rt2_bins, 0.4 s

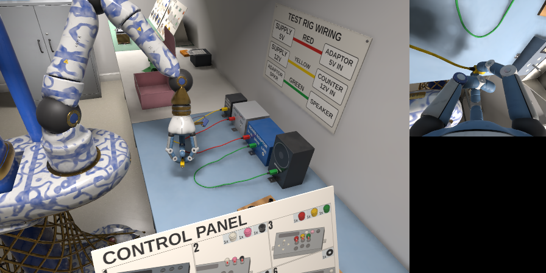R 390 -103 86, -10 -40 -91, -23 -88 41, 15, tips 0 24 114, 11 0 142, -12 0 142. Base. Camera 230 -736 669, 28 75 -60, 95 -32 4

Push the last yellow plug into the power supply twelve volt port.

0 153 163 168 125 130 207 221 128 128 128 128 128 128 128 128 128 128 128 128
